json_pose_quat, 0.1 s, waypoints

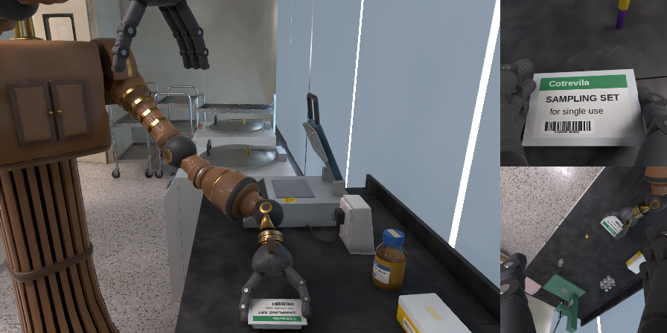R 666 4 535, 0 0 -100, 0 100 0, 126, tips 0 -75 145, 23 74 147, 0 74 147, -23 74 147. L 813 142 29, 58 -58 -57, -77 -62 -14, 109, tips 0 65 145, 23 -61 147, 0 -61 147, -23 -64 146. Camera 1186 -348 548, -64 70 -31, 74 67 0
{"right": {"position": [0.666, 0.004, 0.535], "rotation": [0.000, 0.000, -1.000, 0.000], "gripper": 0.126, "thumb": [0.000, -0.075, 0.145], "index": [0.023, 0.074, 0.147], "middle": [0.000, 0.074, 0.147], "ring": [-0.023, 0.074, 0.147]}, "left": {"position": [0.813, 0.142, 0.029], "rotation": [0.140, 0.785, -0.413, 0.440], "gripper": 0.109, "thumb": [0.000, 0.065, 0.145], "index": [0.023, -0.061, 0.147], "middle": [0.000, -0.061, 0.147], "ring": [-0.023, -0.064, 0.146]}}

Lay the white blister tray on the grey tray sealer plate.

{"left": {"position": [0.813, 0.143, 0.028], "rotation": [0.145, 0.784, -0.418, 0.436], "gripper": 0.110, "thumb": [0.000, 0.062, 0.148], "index": [0.023, -0.063, 0.148], "middle": [0.000, -0.063, 0.148], "ring": [-0.023, -0.062, 0.148]}}
